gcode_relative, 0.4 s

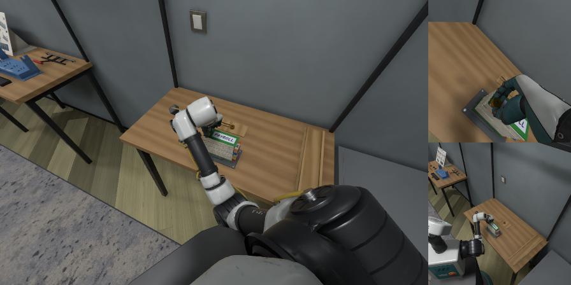R 490 -315 137, 0 1 -100, 69 -73 -1, 17, tips 15 30 124, 24 63 125, 6 62 124, -10 41 58, -22 41 52. Base. Head -34 49. Camera 76 -58 660, 52 -37 -77, -56 -83 1

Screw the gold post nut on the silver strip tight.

G91 G1 X0.1 Y0.7 Z-0.1 A-0.3 B-0.4 C-11.3 S19.3
M100 (thumb) -0.8 -11.4 2.6
M100 (index) 1.2 8.5 1.7
M100 (middle) 0.3 5.3 1.5
M100 (ring) 0.1 -0.1 0.9
M100 (little) -0.3 0.0 1.4
